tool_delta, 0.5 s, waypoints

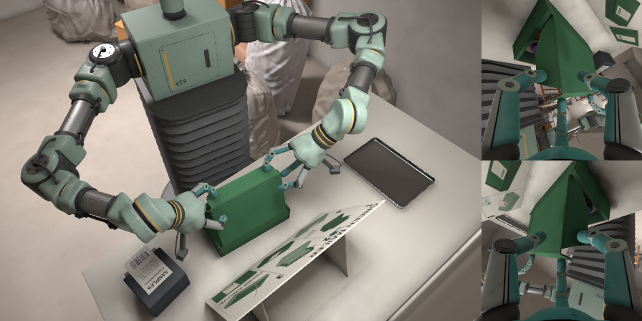R -112 751 449, 42 76 51, -75 -3 66, 56, tips 0 -36 146, 32 18 146, -32 18 147. L 61 751 550, -64 75 -12, 22 3 -98, 57, tips 0 36 146, 31 -18 147, -31 -18 147. Base. Camera 937, -4 78 63, 100 5 0

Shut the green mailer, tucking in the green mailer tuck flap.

R492527541493513484499t500500500i500500500m501500500 L491473542507513516499t500500501i500500500m501501500 B500500500
